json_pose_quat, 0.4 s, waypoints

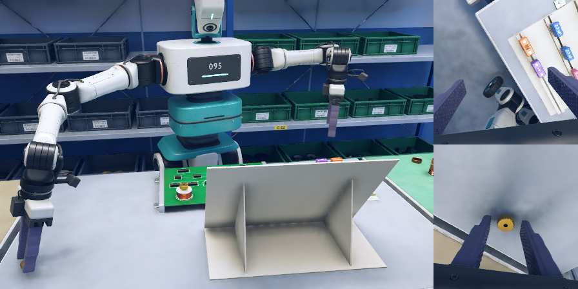R 525 -642 843, 8 -30 -95, 96 27 0, 46. L 330 389 958, 0 0 -100, 80 -60 -1, 128. Base. Camera 1310 -487 1423, -85 36 -40, 39 92 0
{"right": {"position": [0.525, -0.642, 0.843], "rotation": [0.125, 0.596, 0.787, -0.095], "gripper": 0.046}, "left": {"position": [0.330, 0.389, 0.958], "rotation": [0.003, -0.895, -0.445, 0.000], "gripper": 0.128}, "base": [0.000, 0.000, 0.000]}

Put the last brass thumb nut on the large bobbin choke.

{"right": {"position": [0.525, -0.642, 0.840], "gripper": 0.006}, "left": {"position": [0.330, 0.390, 0.958]}}
